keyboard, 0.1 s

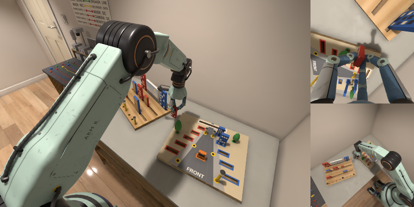R 96 541 555, -3 100 -2, 68 4 73, 7, tips 0 -21 146, 6 4 145, -6 4 145. Base. Camera 683, -2 67 74, 100 3 0

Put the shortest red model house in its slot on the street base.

> d27 f2 s7 q2 x7
